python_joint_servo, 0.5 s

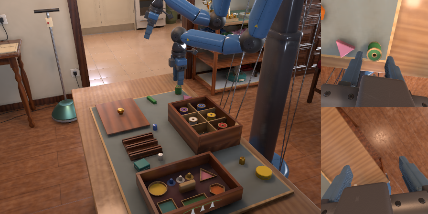R joints 18 2 121 0 -103 0, 471 -343 1022, 32 -11 -94, -31 -95 0, 94. L joints -41 6 88 0 -94 46, 382 -41 864, 0 0 -100, 9 -100 0, 46. Torso joints 792. Base. Camera 726 1176 1436, -18 -85 -50, -98 21 -2
right.servo_j([0.314, 0.029, 2.104, -0.001, -1.790, -0.004])
right.gripper.move(0.094)
left.servo_j([-0.707, 0.108, 1.542, -0.002, -1.646, 0.799])
left.gripper.move(0.046)
torso.move(0.792)
base.move(0.000, 0.000, 0.000)

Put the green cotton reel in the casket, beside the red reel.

left.servo_j([-0.707, 0.113, 1.440, -0.002, -1.548, 0.799])
